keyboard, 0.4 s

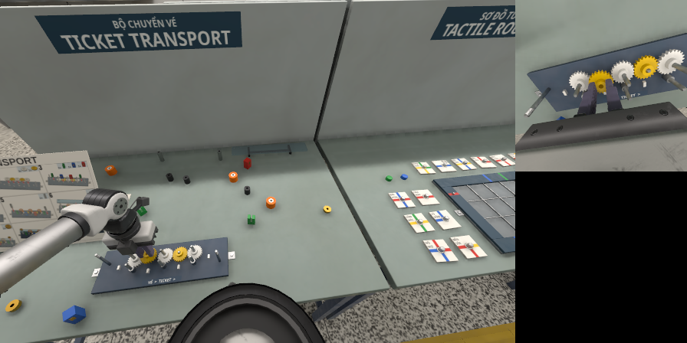R -328 592 239, 1 100 -7, 99 0 12, 18. Base. Camera 1469, 0 72 69, 100 0 0

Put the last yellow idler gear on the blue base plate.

> f9 x17
